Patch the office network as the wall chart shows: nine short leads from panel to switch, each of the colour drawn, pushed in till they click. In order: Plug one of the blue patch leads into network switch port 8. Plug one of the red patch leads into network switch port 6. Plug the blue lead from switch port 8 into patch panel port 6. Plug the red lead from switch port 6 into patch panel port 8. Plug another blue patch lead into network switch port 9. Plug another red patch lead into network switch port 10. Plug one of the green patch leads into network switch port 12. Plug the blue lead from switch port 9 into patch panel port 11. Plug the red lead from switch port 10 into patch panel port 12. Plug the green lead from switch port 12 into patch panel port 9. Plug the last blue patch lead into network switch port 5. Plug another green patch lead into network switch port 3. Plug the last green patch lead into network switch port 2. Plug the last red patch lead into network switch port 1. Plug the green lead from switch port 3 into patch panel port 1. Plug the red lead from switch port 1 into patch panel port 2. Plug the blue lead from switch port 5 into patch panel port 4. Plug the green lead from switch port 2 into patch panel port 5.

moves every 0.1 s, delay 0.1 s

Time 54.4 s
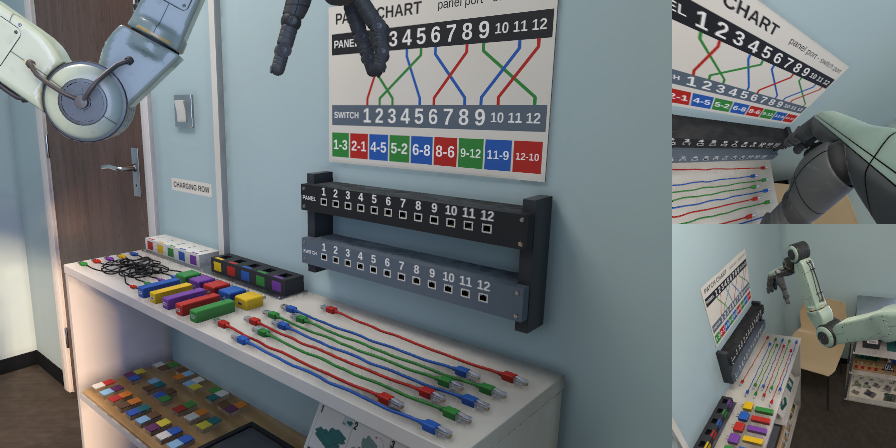C511 R498480469500600500599500514115t519487648i527625649m505626650r484626645e420493451

hold
B500500498
B500500493
B500500486
B500500479
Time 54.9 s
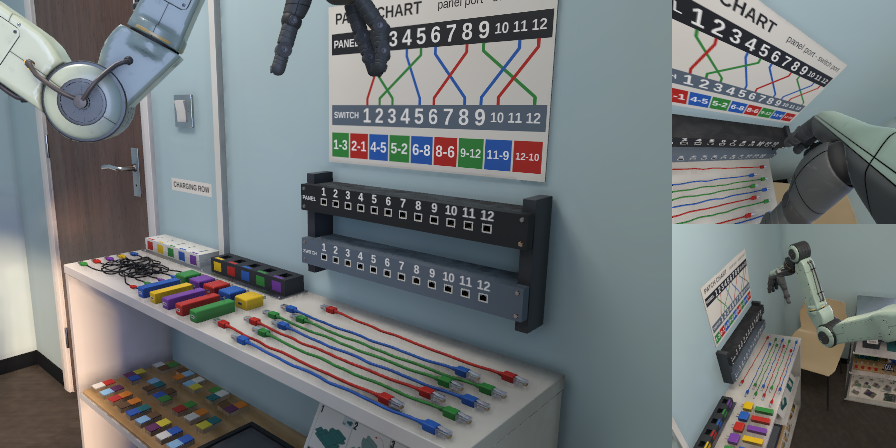C511 R498480465500600500599500512115t519487648i527625649m505626650r484626645e421493449

R500500498 B500500472
B500500466
B500500460
B500500455
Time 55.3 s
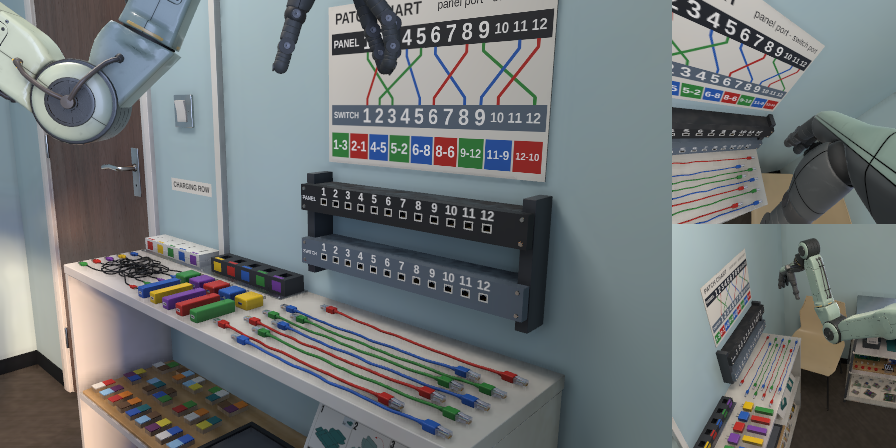C511 R500480450500600500600500504115t519487648i527625649m505626650r484626645e421493442

R500500499 B500500450
B500500445
B500500441
B500500438
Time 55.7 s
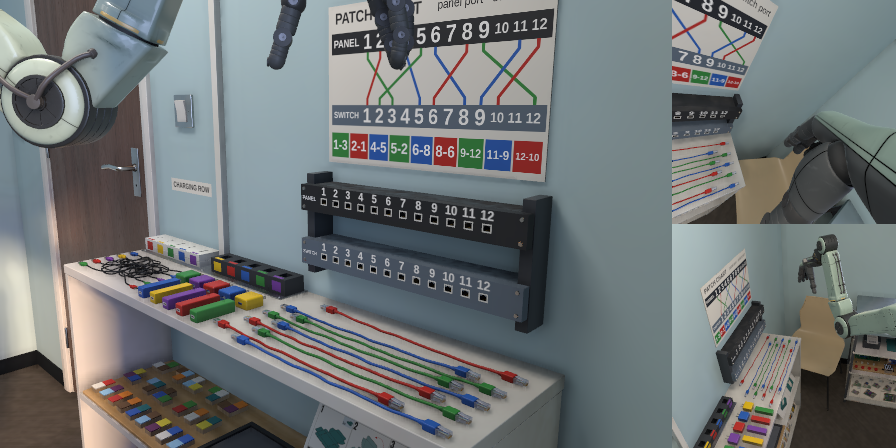C511 R501480417500600500599500486115t519487648i527625649m505626650r484626645e421493422

B500500436
B500500434
B500500433
B500500432
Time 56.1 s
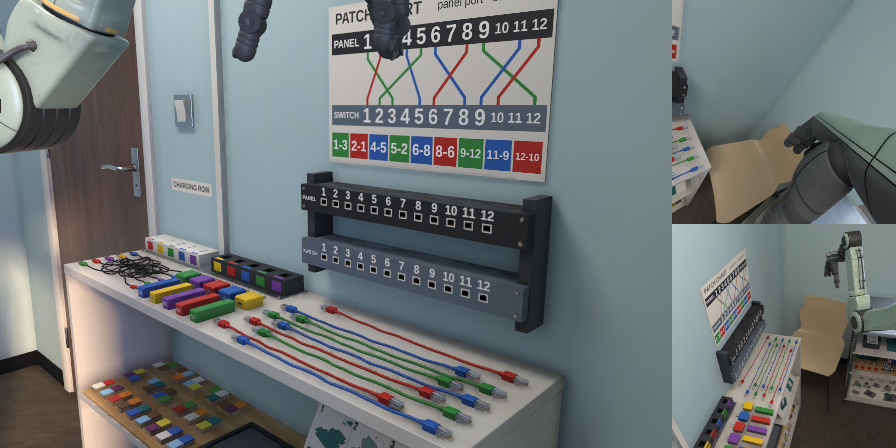C511 R494480382500600500594500466115t519487648i527625649m505626650r484626645e417493403

B500500432
B500500433
B500500435
B500500437
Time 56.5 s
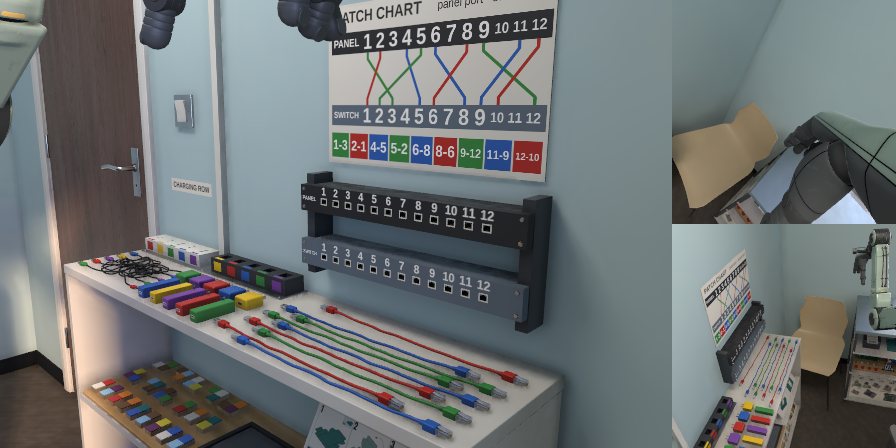C511 R479480348500600500585500448115t519487648i527625649m505626650r484626645e408493384

B500500440
B500500444
B500500448
B500500453
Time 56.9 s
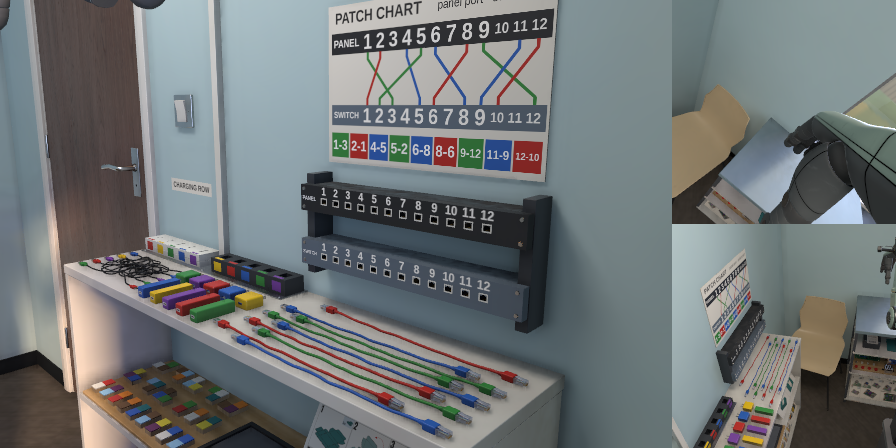C511 R462480322500600500575500434115t519487648i527625649m505626650r484626645e398493370

B500500458
B500500464
B500500470
R501500501 B500500477
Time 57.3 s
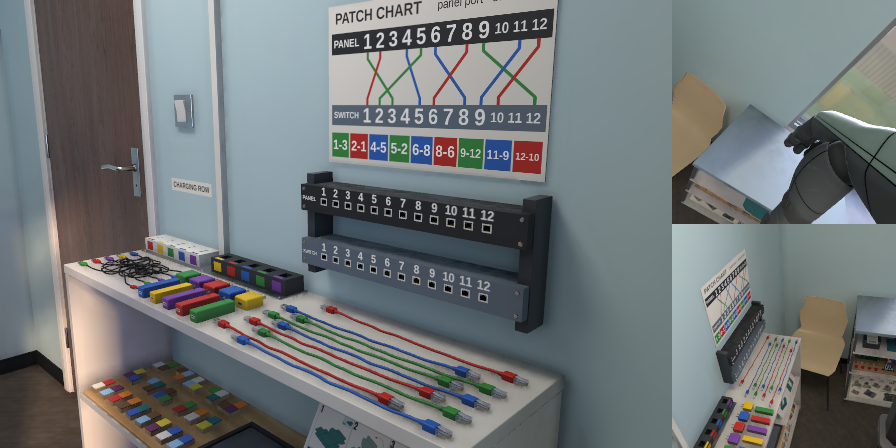C511 R448480307500600500567500426115t519487648i527625649m505626650r484626645e391493361

B500500484
R501500502 B500500491
R501499501 B501500497
B507500505
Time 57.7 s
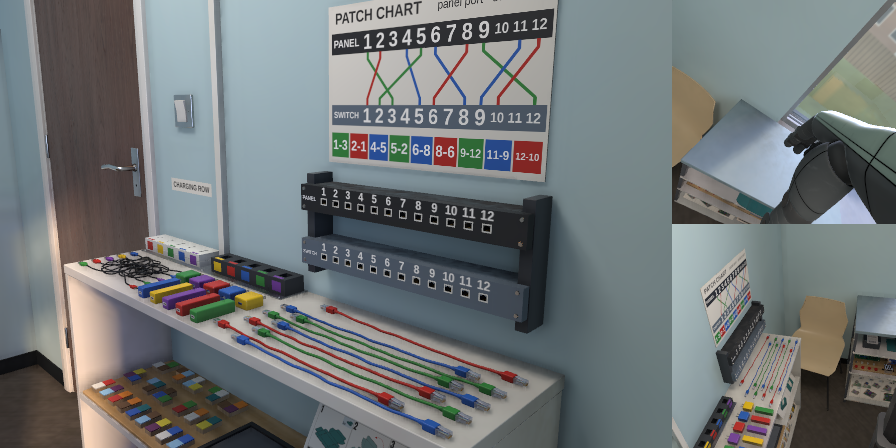C511 R445480303500600500564500423115t519487648i527625649m505626650r484626645e389493359

B517500515
B528501525
R504503498 B538501533
R505503499 B546502538
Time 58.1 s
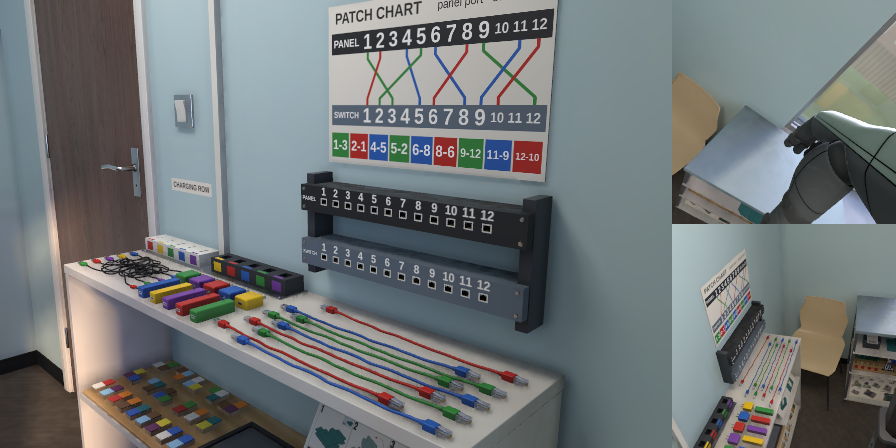C511 R460480303500600500569500428115t519487648i527625649m505626650r484626645e401493356

B551502543
B555502547
B558503549
B557503549
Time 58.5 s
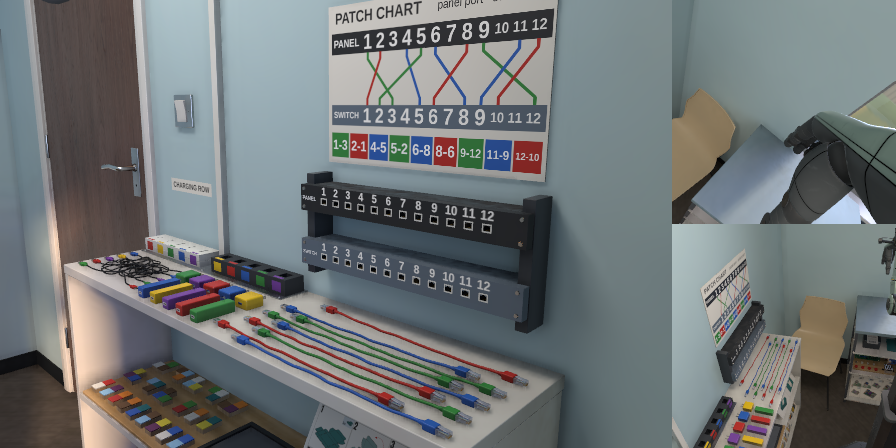C511 R494480307500600500579500439115t519487648i527625649m505626650r484626645e428493351

B555502546
B551502542
B546502539
B538501532
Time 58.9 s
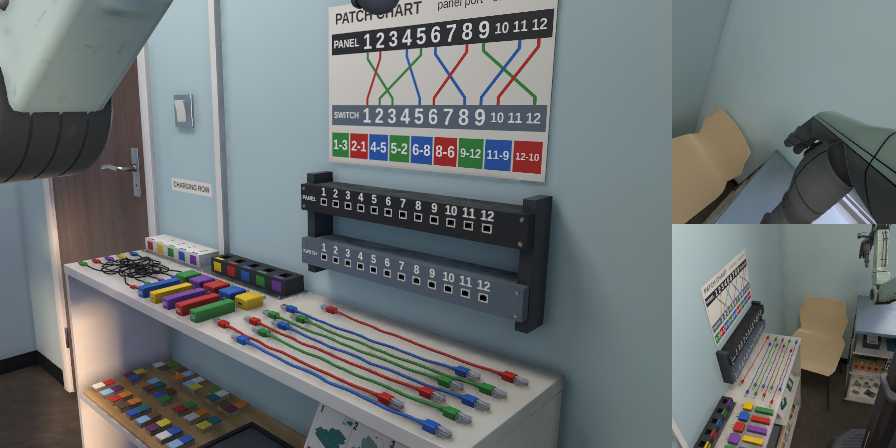C511 R526480315500600500586500450115t519487648i527625649m505626650r484626645e454493349

B528501523
B518501516
R496498500 B508501507
hold
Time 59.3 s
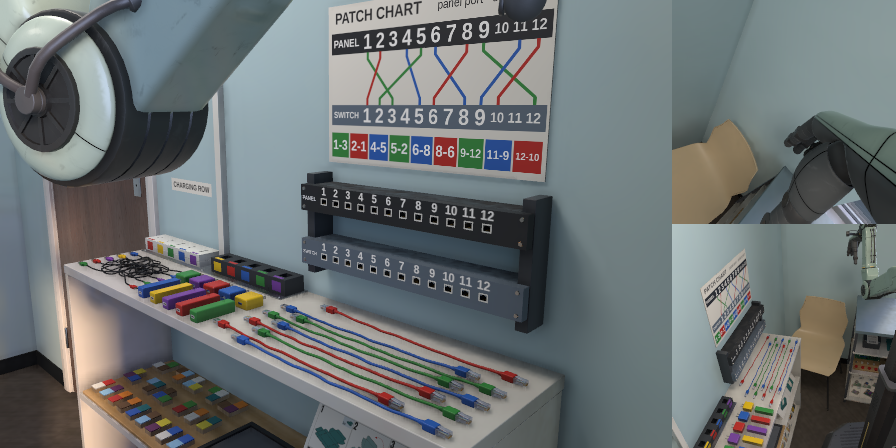C511 R538481319500600500589500454115t519487648i527625649m505626650r484626645e464493349

hold
hold
hold
hold
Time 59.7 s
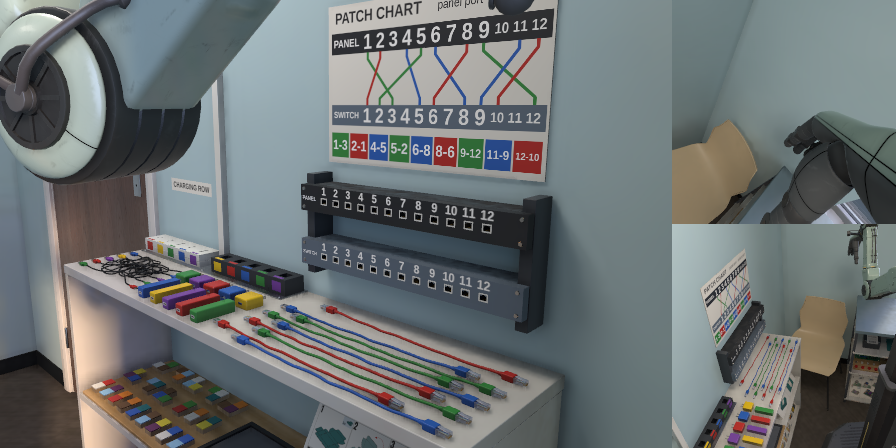C511 R537480319500600500589500454115t519487648i527625649m505626650r484626645e464493349

hold
hold
hold
hold
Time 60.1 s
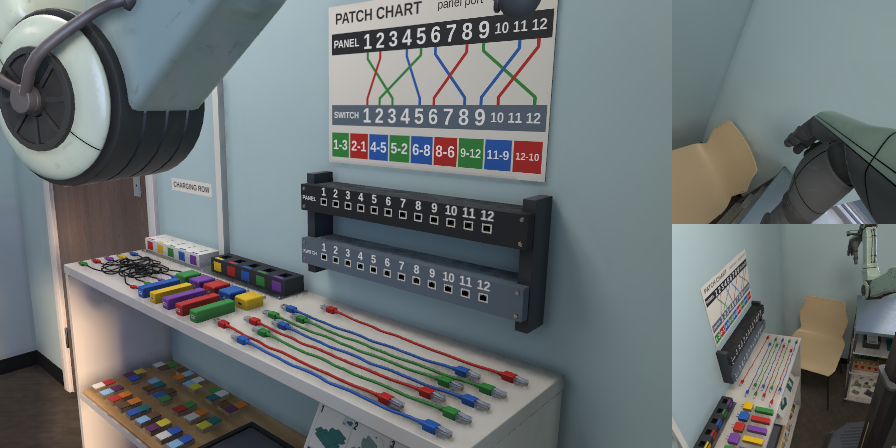C511 R537480319500600500589500454115t519487648i527625649m505626650r484626645e464493349

B500500500
R501505500e500504500
R500512500e500512500
R499520500e499520500
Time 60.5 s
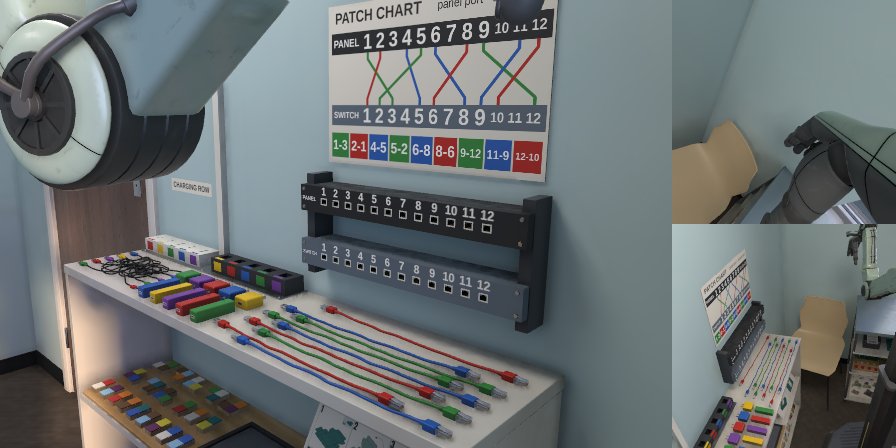C511 R537483319500600500589500454115t519487648i527625649m505626650r484626645e463496349

R500524500e499523501
R500524500e499523501
R500520500e500520500
R500513500e502515499
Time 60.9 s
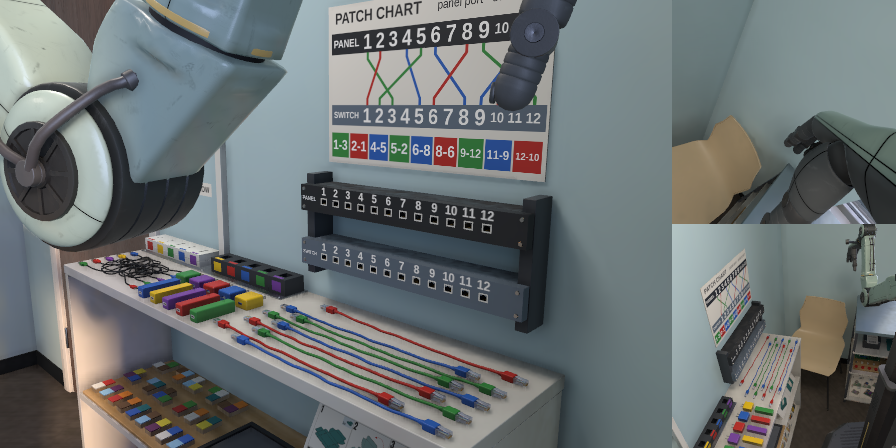C511 R537493319500600500589500454115t519487648i527625649m505626650r484626645e463506349

Re502507499
hold
hold
hold
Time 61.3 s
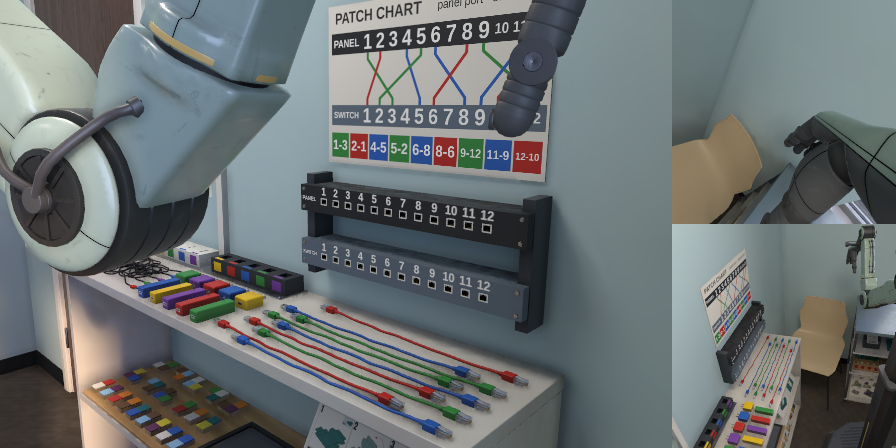C511 R537494319500600500589500454115t519487648i527625649m505626650r484626645e464507349

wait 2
Ri498500500m500489500r500496501
Ri496500500m500459491r499473498
Ri494500499m501435465r501432476
Ri494500499m503442447r503430446
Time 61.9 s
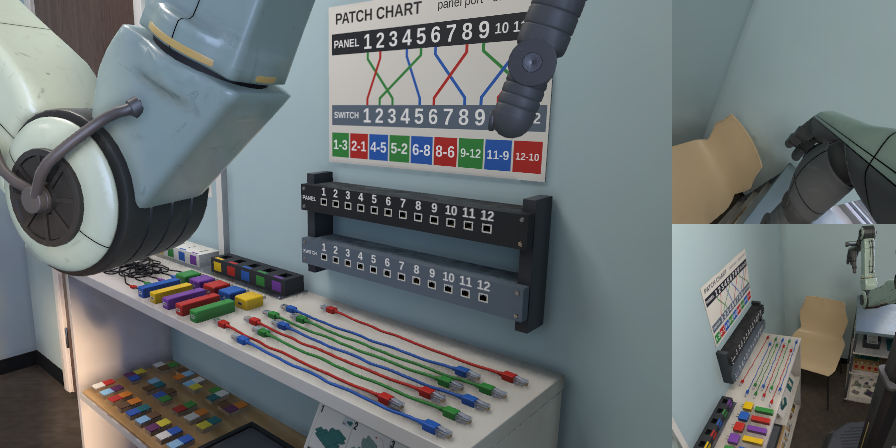C511 R537494319500600500589500454098t519487648i523625649m506583639r483593642e464507349

Rm501469455r504455439
Rm500494476r502488458
Rm501499490r500501486
Rm501499494r500500495
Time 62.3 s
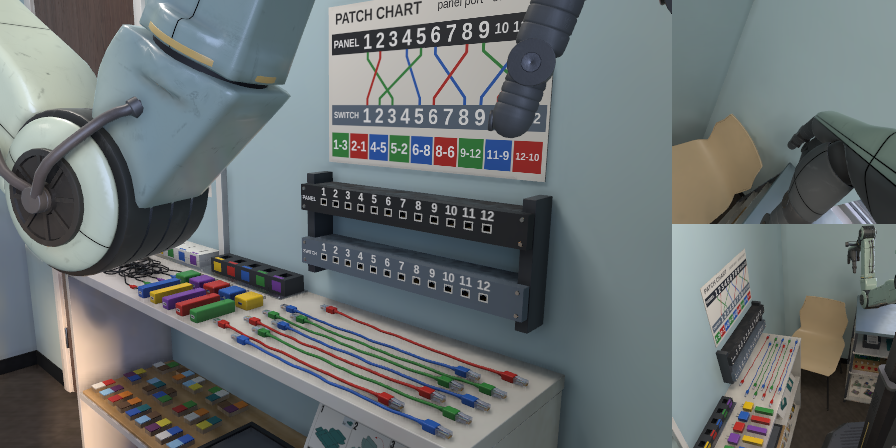C511 R537494319500600500589500454083t520487648i519625648m507554593r486549581e464507349

hold
hold
hold
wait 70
R499505506499499500500t500503501i500490502
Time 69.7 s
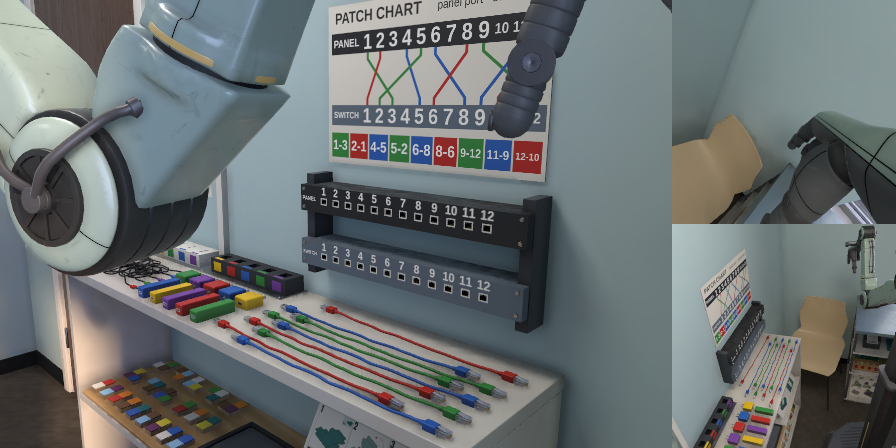C511 R537494319500600500589500454083t520487647i519625648m508552589r487548579e464507349

R499511514497497500500t500506501i500487502
R498521525494495499500t500509501i500486501
R498529536491493499500t500511500i500489500
R496536546488491499500t500511500i500489500
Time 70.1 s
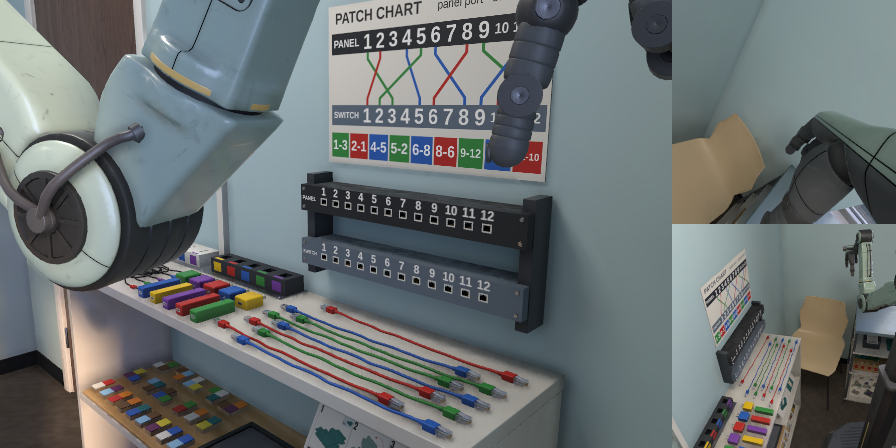C511 R537501326501600493591496459067t520495649i519610650m508552589r487548579e459516358

R495540551486490499500t500511500i500489500
R494542553486489499500t500510500i500489500
R494542553485488499500t500511500i500489500
R494543553485488499500t500511500i500489500
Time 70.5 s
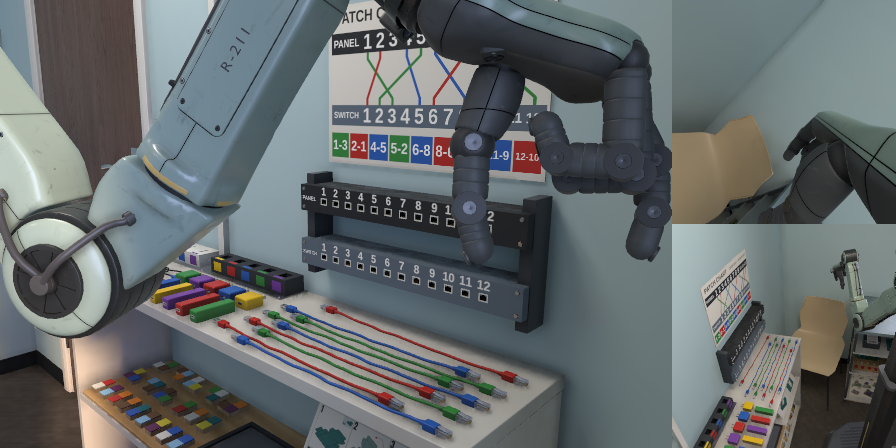C511 R535518348505596473596488476047t520508649i520597650m508552589r487548579e442531377

R493542553485487498500t500511500i500489500
R493542553485486498500t500511500i501489500
R493543553486486498500t500510500i501490500
R493543553486485498500t500510500i501495500
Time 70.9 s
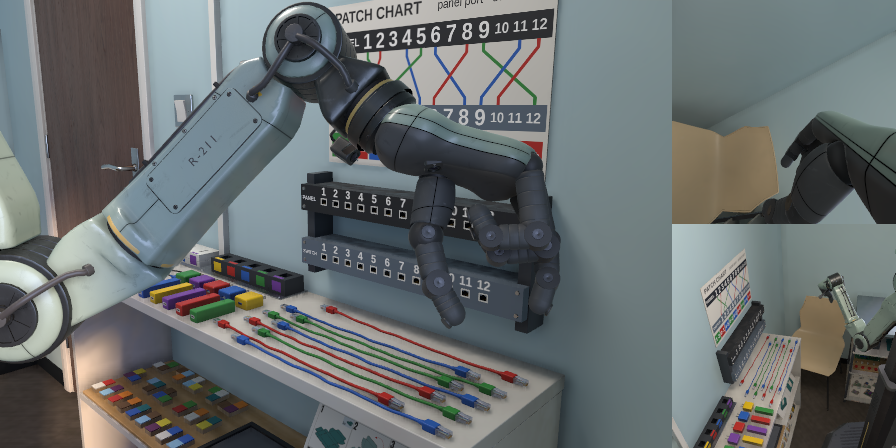C511 R532536370515587453598483499027t520522649i520583650m508552589r487548579e422540387

R492543552486484498500t500510500i500497500
R492544552487484498500t500500499i500497500
R492544552487483498500t500503499i500493499m500500497r500501498
R492544552487482498500t500501500i500499500m500500501r500501500
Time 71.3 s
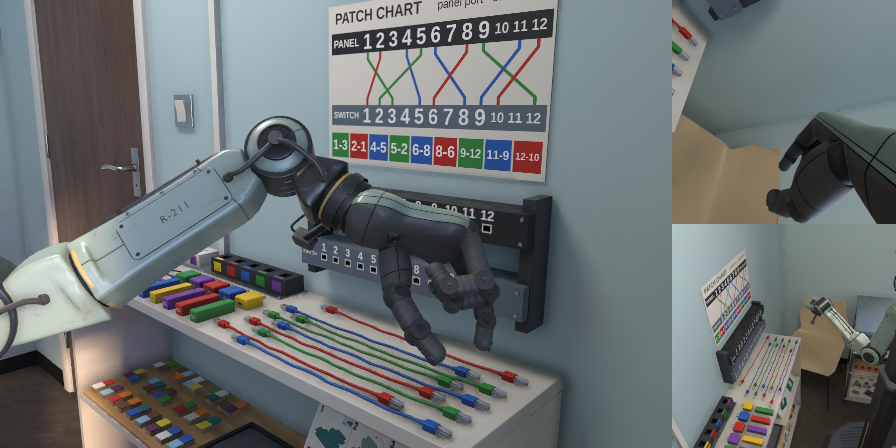C511 R530555393530574440595483526017t520529648i521578650m508552589r487548579e407544389

R492543551488482498500t500503500r500500501
R493544550490481498500t500503501
R493544549491481498500t500501500i500499500m500501500
R493539545492482499500t500505499i501494499m500500497r500500497
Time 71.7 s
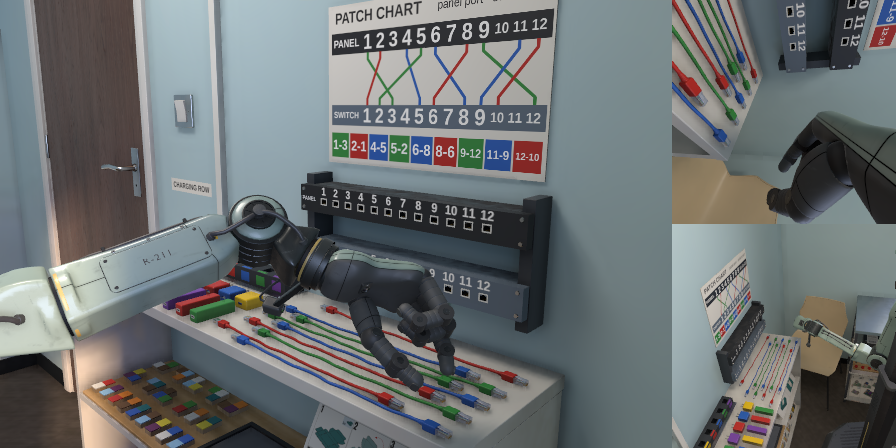C511 R527573416549561438583487554014t520532649i521578650m508552590r487548580e401544388

R494533538493485499500t500501500i500501500m499500500r500500499
R497524526495489500500t500501500r500500501
R499514516498493500500r500500502
R500506507500497500500
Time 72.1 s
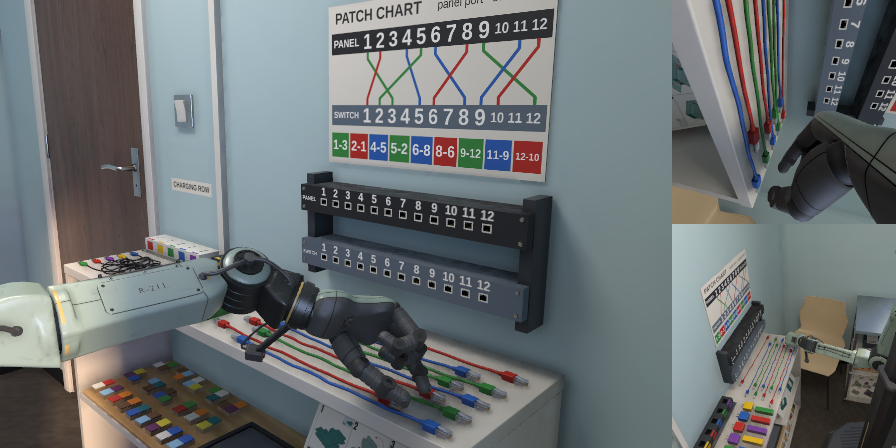C511 R525586431562554443571493571012t520534648i521577650m508552590r487548579e401544389

hold
hold
hold
hold
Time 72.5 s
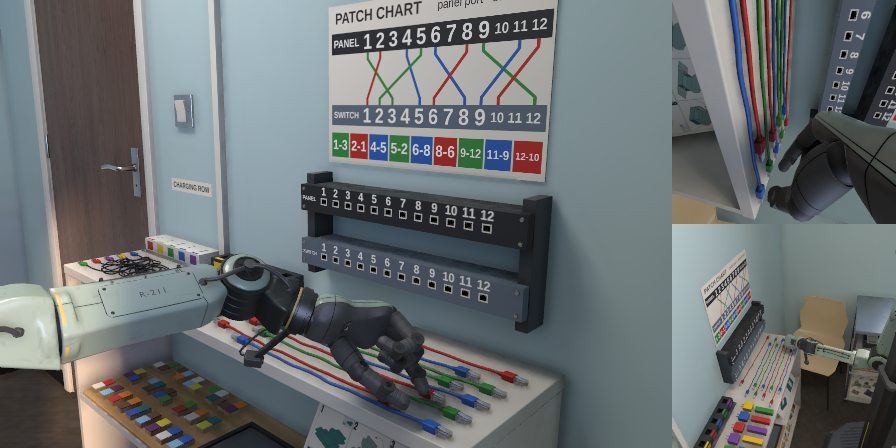C511 R525587432563554444570493572012t520534648i521578650m507552590r487548580e401544389

hold
R503502496
R506505491
R509508487
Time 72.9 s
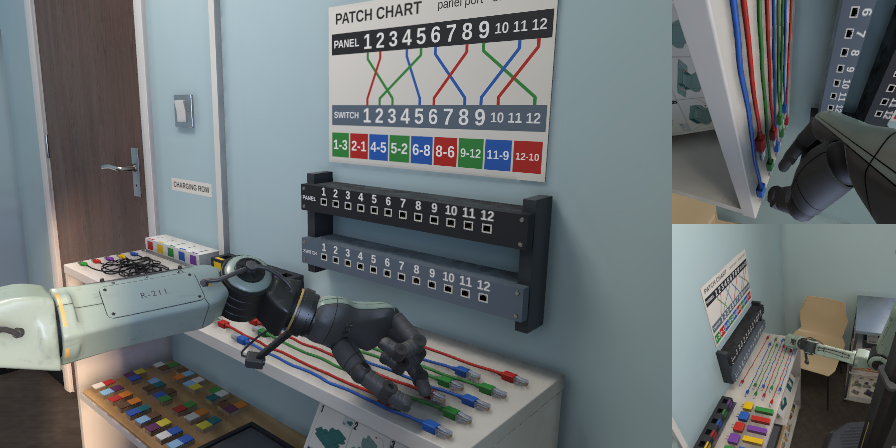C511 R526588430563554444570493571012t520534648i521578650m507552590r487548580e401544389

R510510486
R507511489
R504511494500501500500
R502507498
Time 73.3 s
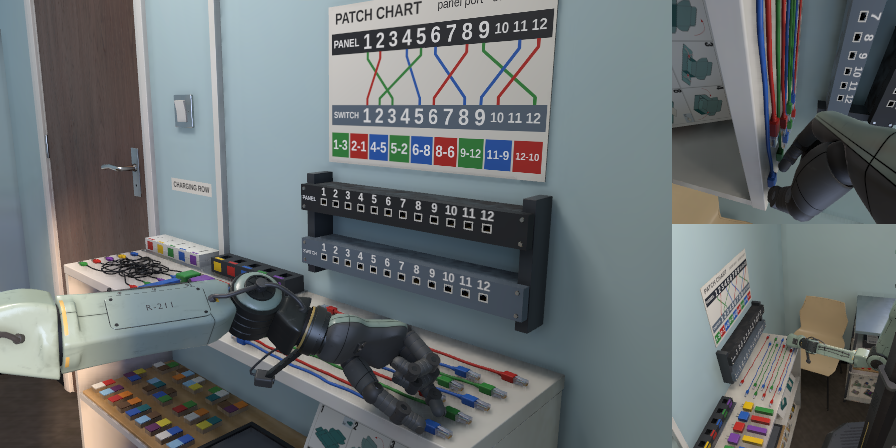C511 R530592425562554444570493571012t520534648i521578650m507552590r487548580e402544389

R500504500
hold
hold
hold
Rt500503500i500497500
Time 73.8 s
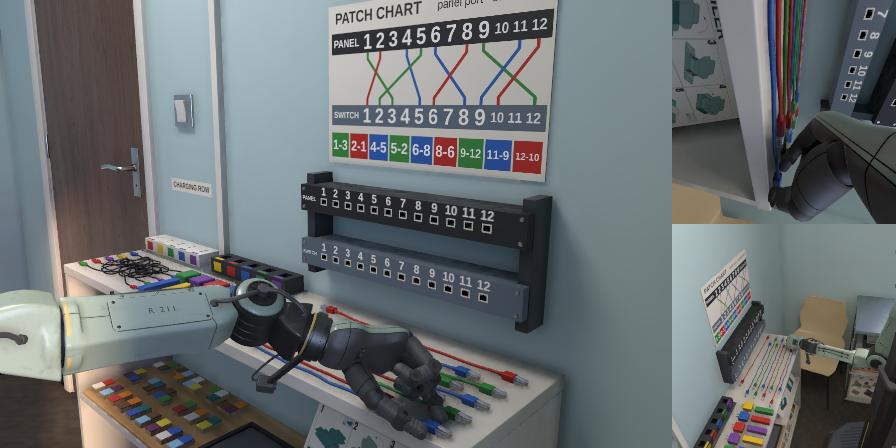C511 R530593425562554444570493571012t519534648i521578650m507552590r487548580e403544390

Rt500504500i500496500
Ri500495500
Rt501504500i500495500
Rt501504500i501495500
Rt501504500i501495500
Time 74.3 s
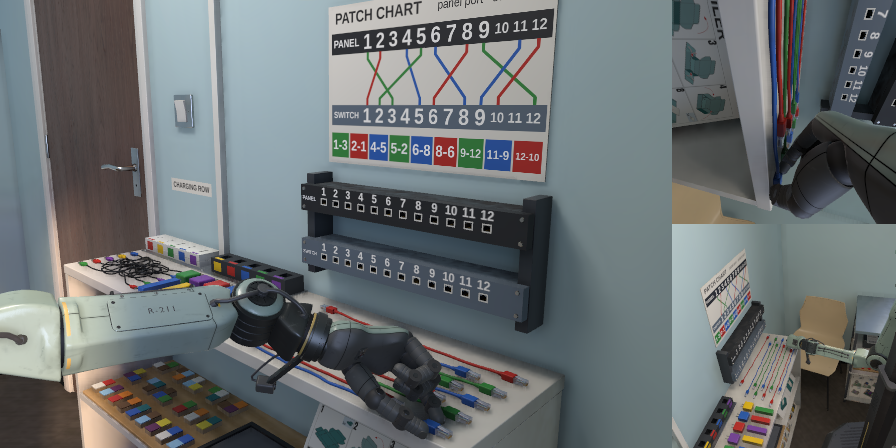C511 R530593425562554444570493571005t519538648i521573650m507552590r487548580e403544389

Rt501499500i501494500
Ri501494500
Rt500502499i500497499
Rt501509498i501494497m501500498r500500498
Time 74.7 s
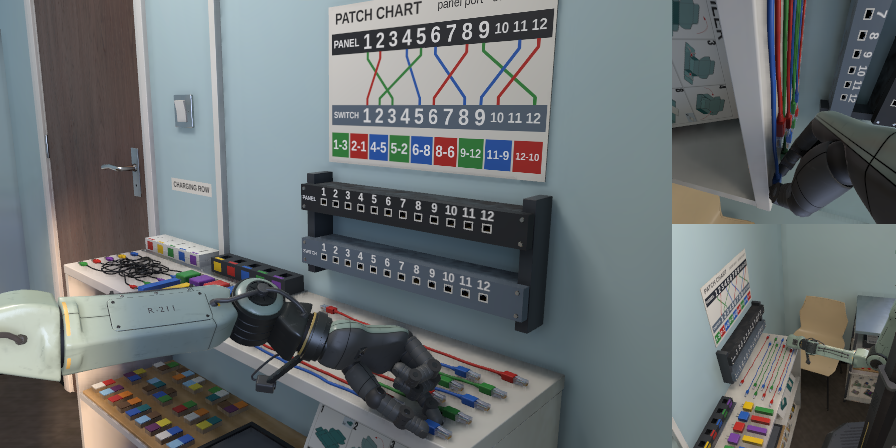C511 R530593425562554444570493571004t519538649i522569651m507552590r487548580e403544389

Rt502514497i502490496m501500496r500500496
Rt502517496i502487495
Rm500500496r500500496
Rm500500496r500500497
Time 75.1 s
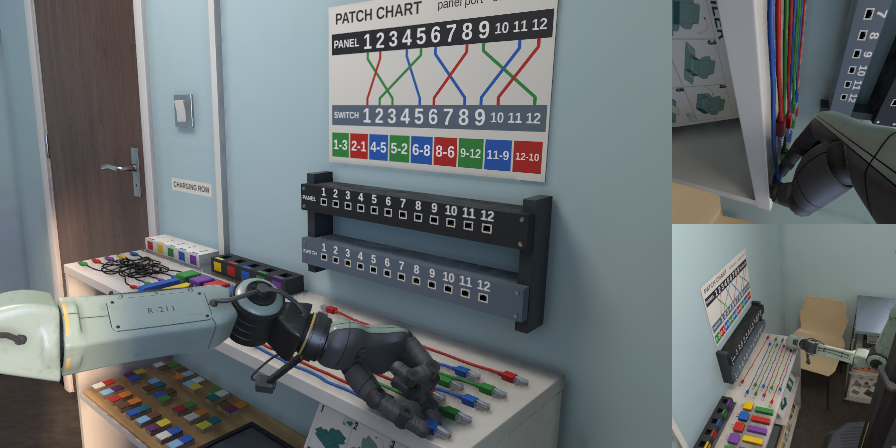C511 R529593425562554444570493571001t519540649i522568650m508552586r487548576e402544389

Rt502514496m500500496r500500497
Rm500500496r500501497
hold
R501500500m500500496r500501497
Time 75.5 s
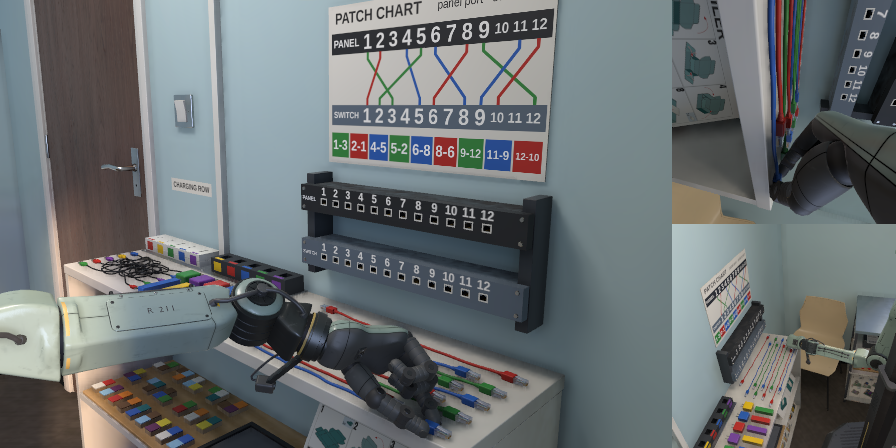C511 R530593425562554444570493571001t519540649i522568650m508553581r487549572e402544389

R501498500
R501493503500499501500m500500497r500501497
R500486507500497502500t501510497i501492497m500501497
R498482512500494505500t501507498i501495499r500501498
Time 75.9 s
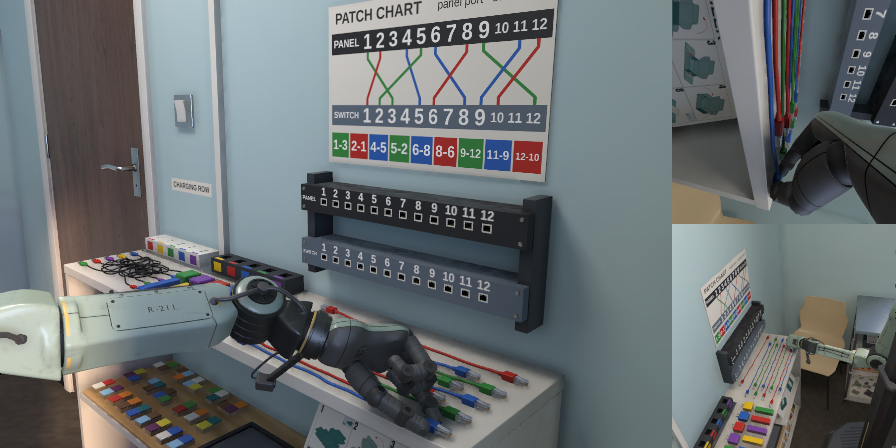C511 R530591426562555444570494572001t519540649i522568650m508553578r487550569e402544389

R496481519500490508500m500501500
R496482524500486509500i501493498r500501500
R496485526500483509500t501508498i501491497
R496487526500482508500t502509497i502489496
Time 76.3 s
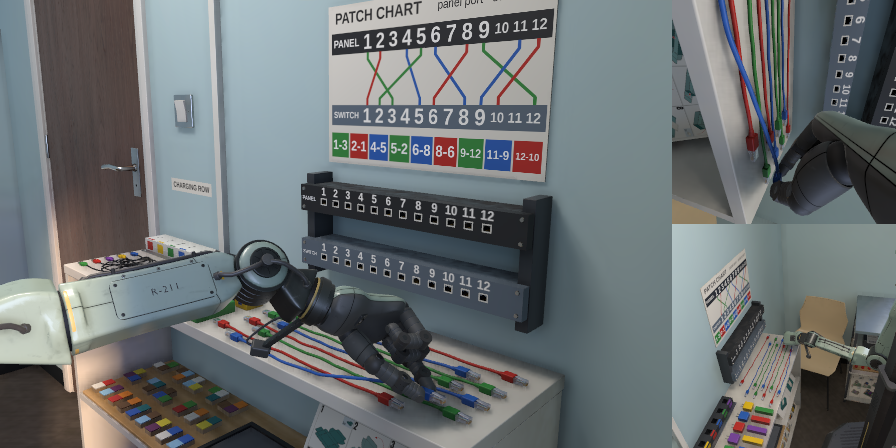C511 R528584435564562455557501582002t519540648i522569650m508554577r487551568e403544390

R496488525500480507500t502511497i502489496m500500499r500500499
R497488525500478507500t502513496i502488496
R497488526501476506500t502514496i502487496
R497488527501475504500
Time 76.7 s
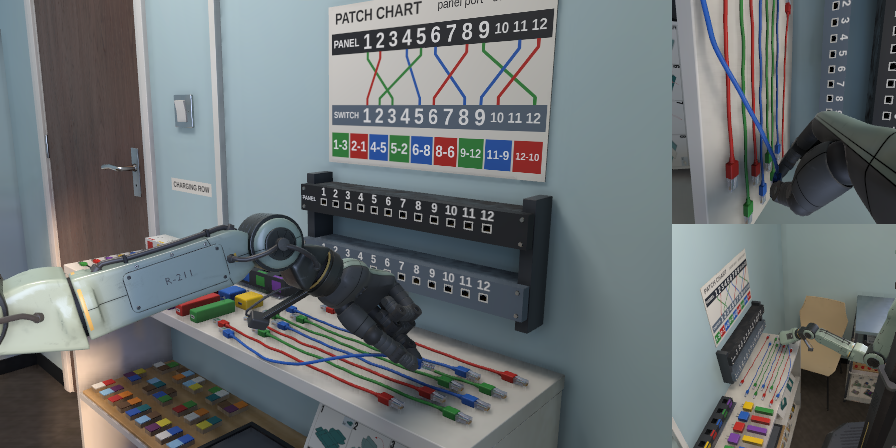C511 R526579447569569475528507596002t519540648i522568650m508554576r487551567e408543391

R497488527501473503500
R497488528503471502500
R498488529505469500500
R498488528507469497500
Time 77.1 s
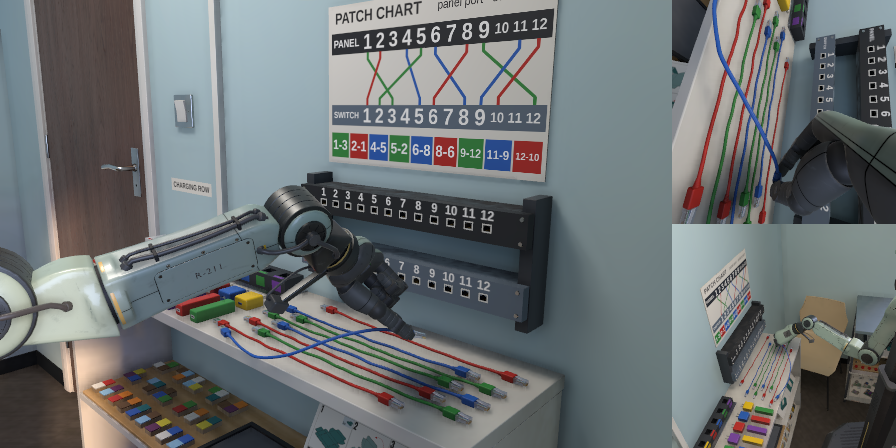C511 R525574461570571507486504599001t519541648i522568650m508554576r487551567e416541393

R499488528509469495500
R500489527511471494500
R503490525511475494500
R504493521509482495500
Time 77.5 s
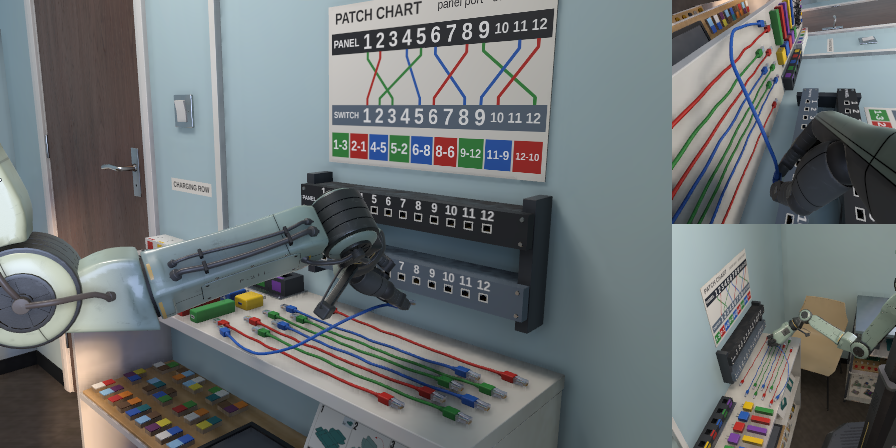C511 R524568475565561546445495583001t519541648i522568650m508554576r487551567e428537396

R505495516507488496500
R504498510504494498500t502511497i501488496
R504499505t502507498i501493497
Rt502506499i501494498r500500501
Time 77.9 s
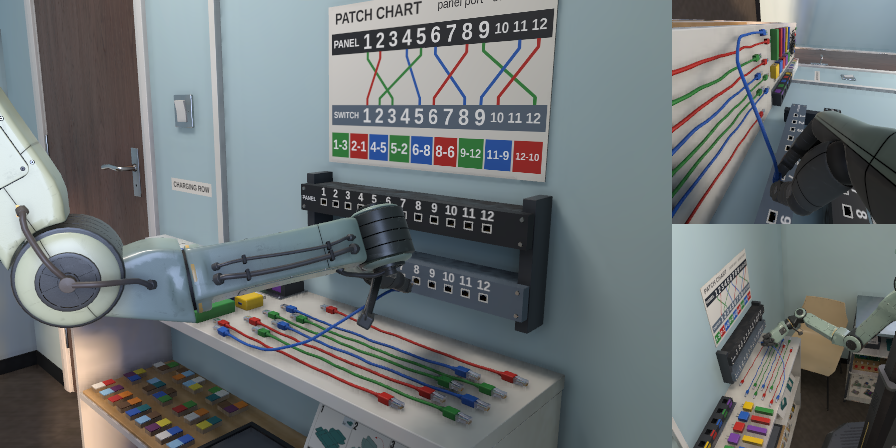C511 R526566482559553561432492573002t519541648i522568650m508554576r487551567e434534398

Ri501494498m500500501
hold
R500500500t501506498r500500501
hold
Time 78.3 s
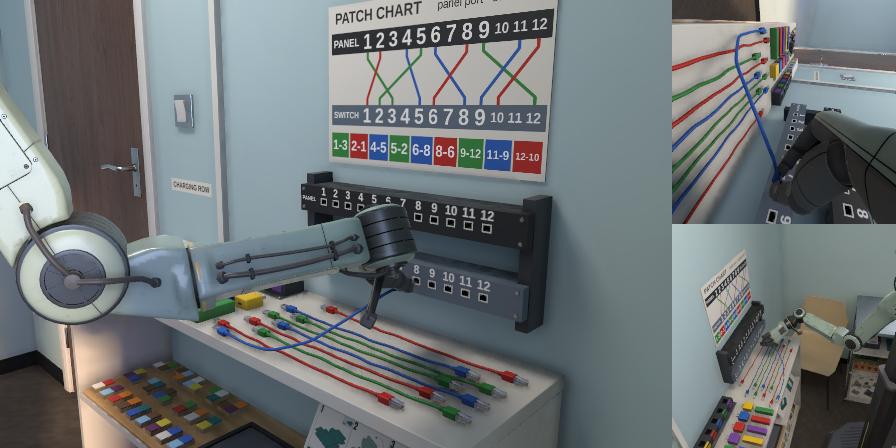C511 R526566482559553561433491573002t520540649i522569650m508554577r487551568e434534398

hold
R500500501498499501500
R501499501496497502500
R502499502496497502500
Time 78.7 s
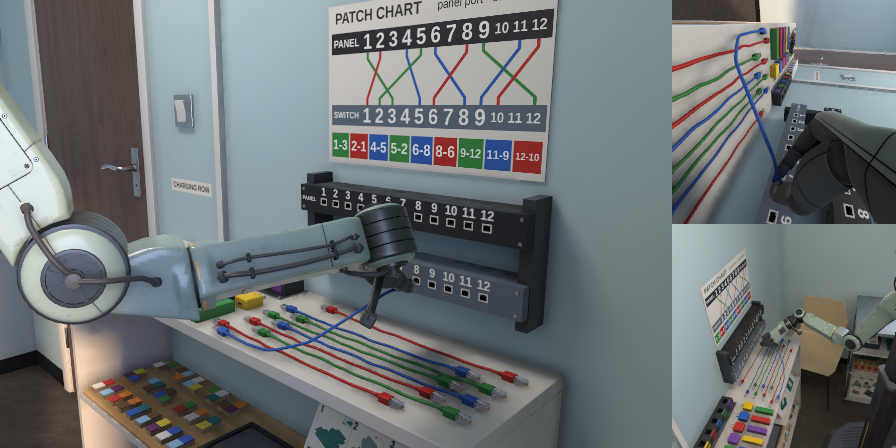C511 R526566483558555560432492573002t520540648i522569650m508554577r487551569e436533399

R502500502496498502500
R501500501497498502500
R501499501
R502499502
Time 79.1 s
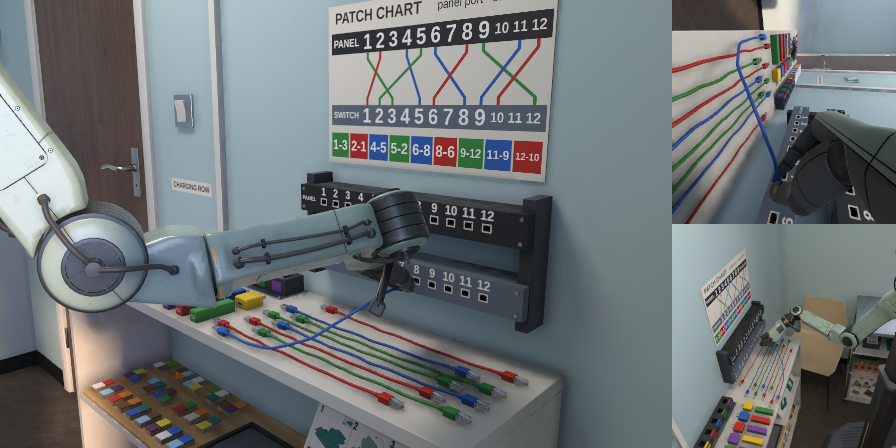C511 R527566483554559559429494571002t520540648i522569650m508554577r487551569e439532400

R503500503
R503500503
R503500503
R502500503
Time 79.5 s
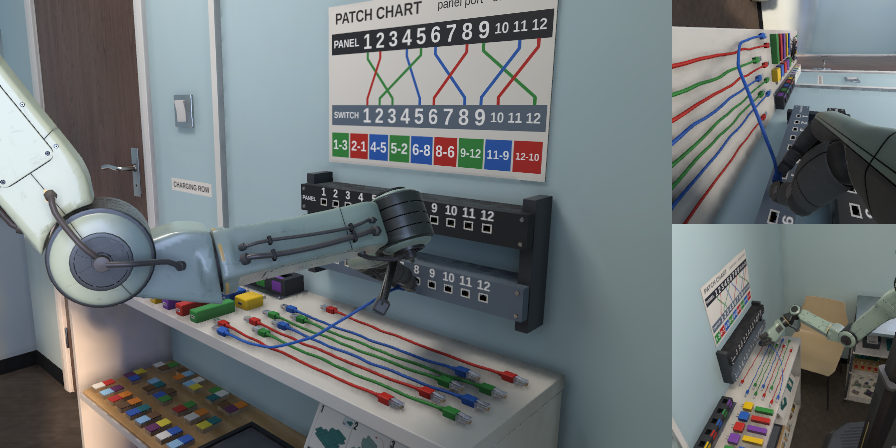C511 R528566485554559559429494571002t520540648i522569650m508554577r487551569e441531401

R502500503
R503500503
R503499502t500506498m500500501
R502499502
